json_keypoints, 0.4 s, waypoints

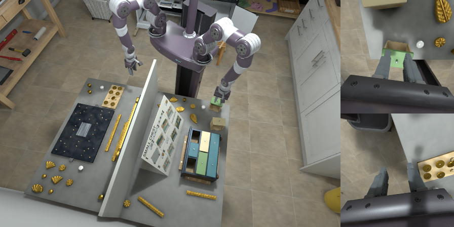R 292 -234 150, 1 0 -100, 96 27 1, 43. L 106 406 149, 1 0 -100, 28 -96 0, 30. Base. Camera 900 573 1255, -40 -29 -87, -63 78 3
{"right": {"points": [291.1, -234.3, 270.4, 262.3, -242.5, 150.0, 322.6, -225.8, 150.7]}, "left": {"points": [105.2, 406.1, 268.9, 113.1, 382.3, 148.9, 99.1, 430.2, 148.8]}, "base": [0.0, 0.0, 0.000]}

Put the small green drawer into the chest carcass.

{"right": {"points": [290.6, -234.0, 270.6, 261.7, -242.3, 150.3, 322.1, -225.5, 151.0]}, "left": {"points": [75.3, 397.8, 258.1, 82.6, 373.9, 138.1, 68.0, 421.7, 138.1]}, "base": [-0.1, -0.1, 0.000]}
